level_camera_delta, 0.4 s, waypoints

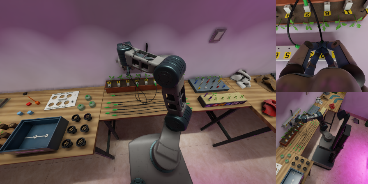R -73 436 637, -2 80 60, -73 -42 54, 0, tips 0 -12 160, 14 0 159, 0 7 157, -9 0 159. Base. Head -8 50. Camera 725, 0 77 64, 100 0 0

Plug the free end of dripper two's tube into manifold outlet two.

R500498503499500500499t500529481i461500471m500466474r537500471 B500500500
